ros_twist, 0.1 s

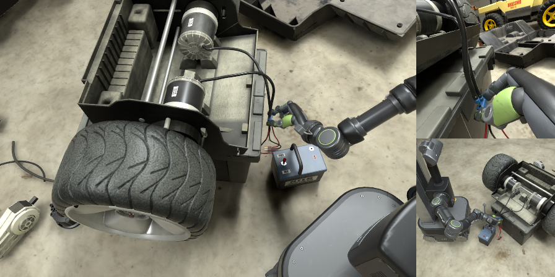R 505 -115 269, 65 50 -58, 62 -78 2, 8, tips 15 32 114, 21 62 112, 7 51 61, -12 48 55, -26 45 51. Camera 172 295 1119, 42 -23 -88, -63 -77 -10

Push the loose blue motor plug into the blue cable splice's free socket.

twist: {linear: {x: 0.031, y: 0.004, z: -0.075}, angular: {x: 0.00, y: 0.00, z: 0.00}}
gripper: {position: 0.000}
thumb: {thumb_x: 0.000, thumb_y: 0.000, thumb_z: 0.000}
index: {index_x: 0.000, index_y: 0.000, index_z: 0.000}
middle: {middle_x: 0.000, middle_y: 0.000, middle_z: 0.000}
ring: {ring_x: 0.000, ring_y: 0.000, ring_z: 0.000}
little: {little_x: 0.000, little_y: 0.000, little_z: 0.000}
